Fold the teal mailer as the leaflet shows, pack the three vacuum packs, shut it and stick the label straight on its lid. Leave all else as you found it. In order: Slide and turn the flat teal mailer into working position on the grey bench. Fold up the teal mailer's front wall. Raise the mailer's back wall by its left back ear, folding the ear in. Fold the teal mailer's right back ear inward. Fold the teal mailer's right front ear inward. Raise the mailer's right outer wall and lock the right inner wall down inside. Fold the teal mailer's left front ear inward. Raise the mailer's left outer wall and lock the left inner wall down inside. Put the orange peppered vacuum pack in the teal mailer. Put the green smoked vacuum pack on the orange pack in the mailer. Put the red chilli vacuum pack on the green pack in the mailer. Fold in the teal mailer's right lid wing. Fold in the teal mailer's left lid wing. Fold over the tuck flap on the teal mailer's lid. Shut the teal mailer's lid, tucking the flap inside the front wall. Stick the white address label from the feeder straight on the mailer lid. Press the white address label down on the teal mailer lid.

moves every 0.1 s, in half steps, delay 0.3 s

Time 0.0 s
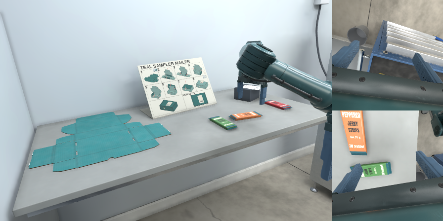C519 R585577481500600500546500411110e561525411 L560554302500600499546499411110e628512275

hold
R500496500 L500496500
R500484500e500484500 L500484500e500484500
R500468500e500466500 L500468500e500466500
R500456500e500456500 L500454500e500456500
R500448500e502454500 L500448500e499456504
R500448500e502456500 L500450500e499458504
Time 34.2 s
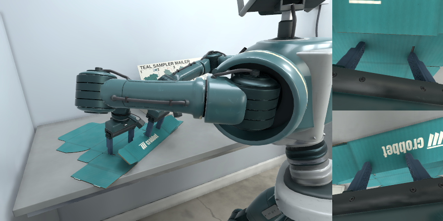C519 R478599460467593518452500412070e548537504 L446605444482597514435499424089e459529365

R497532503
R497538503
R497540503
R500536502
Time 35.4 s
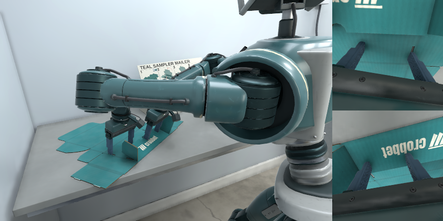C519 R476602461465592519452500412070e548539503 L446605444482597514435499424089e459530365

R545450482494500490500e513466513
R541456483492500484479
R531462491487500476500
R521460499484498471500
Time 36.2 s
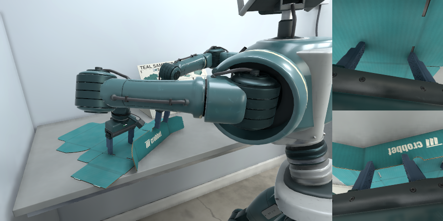C519 R489588458484598508453500412049e551531506 L446605444482597514435499424089e459530365

R463504534484500471500
R464506530486498474500
R477506519492498484500
hold
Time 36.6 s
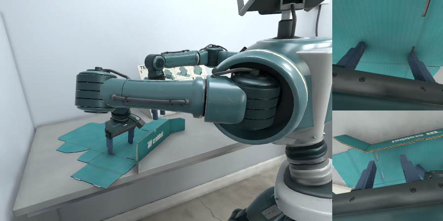C519 R484583464506600497454500411049e546532501 L446605444482597514435499424089e459530365

R497504503
hold
hold
hold
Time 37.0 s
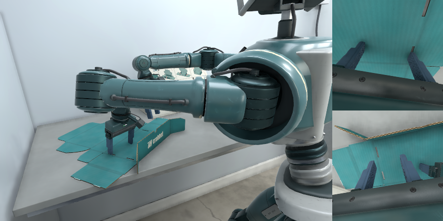C519 R481584467515598492455500411049e542532498 L446605444482597514435499424089e459530365

hold
R495504503
hold
R496504501
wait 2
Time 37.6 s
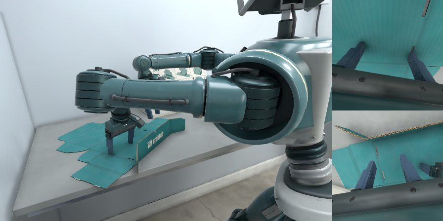C519 R481584467515599492454500411049e542532498 L446605444482597514435499424089e459530365

R512546495
R525588490e515540516
R523602489e517542514
R513588489
R511564490 L502532490
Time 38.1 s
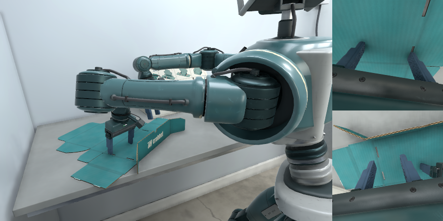C519 R483590466515599492455500411049e544537500 L446605444482597514435499424089e459529365

R513538489500502500500 L503526488
R517518480500508500500 L503526486499508496500
R521508466500516498500 L506524483499516496500
R523508456499522498500 L507526481499522496500
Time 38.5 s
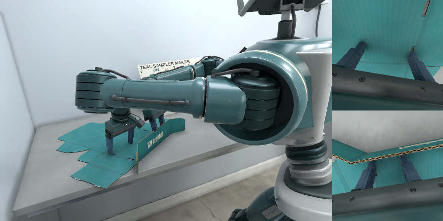C519 R487606464515599492454500411049e546543501 L446605444483597514435499424089e459530365

R520508451499524498500 L507526481499524496500
R520508453499522498500 L506526483499522496500
R515508456499520498500 L506526485499520496500
R510508474499512498500 L505524489499512498500
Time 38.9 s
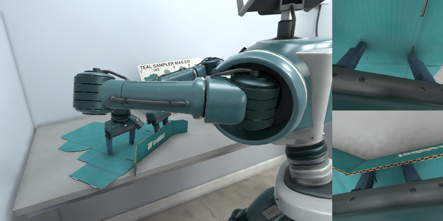C519 R491607457513599491444500417049e547544501 L447605443485598516426499433089e459530362

R505508489
hold
hold
R493496504506500508500e500486502 L481488493501494496470
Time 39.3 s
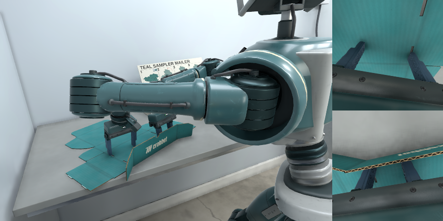C519 R493607450512599490435500424049e546545501 L448606441487598517419499442090e458530360

R481484512516498518520 L455456489501488494500
R458474521521498524500 L422450489503486495500
R443476521521498526500 L404472489503486495500e500498498
R440488520519500523500 L392492486505486497500
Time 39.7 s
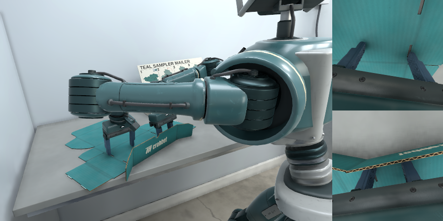C519 R491605451506600495435500424051e546542501 L443602440488598517421501439078e458529358

R447502516518500521500 L392502486505486497500
R460514511517500523500 L406524488503486497500
R475524508518500521500 L424548492502486499500
R488536505511500513500e495506495 L458554496
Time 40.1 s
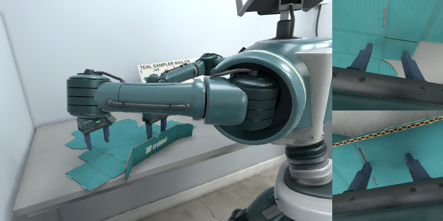C519 R480602455489599510436500423069e543538499 L421598437490598519428506431060e458531359

R498542501 L486544499e503520511
R500534500 L500524502
hold
hold
